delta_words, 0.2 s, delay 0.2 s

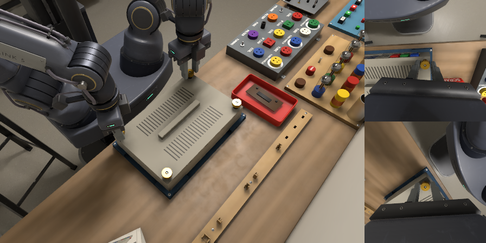R -181 558 342, 0 100 0, -29 0 96, 29. L 4 559 541, -1 100 0, 77 0 63, 29. Base. Camera 639, -3 84 55, 100 3 0

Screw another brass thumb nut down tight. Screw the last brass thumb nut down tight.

R right 1 near 1 ccw 19 L up 1 ccw 19 B500500500
